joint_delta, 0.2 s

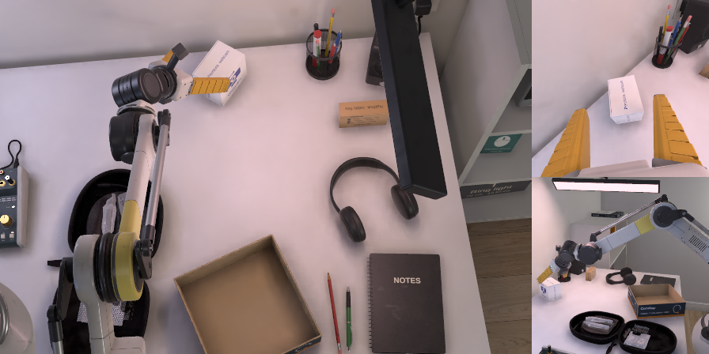R joints -44 55 120 -29 55 45, 721 513 127, 69 10 -72, 14 -99 0, 111. Torso joints 28. Camera 209 -184 1553, 27 27 -93, 65 -76 -4

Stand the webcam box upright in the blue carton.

R502505501501500498494
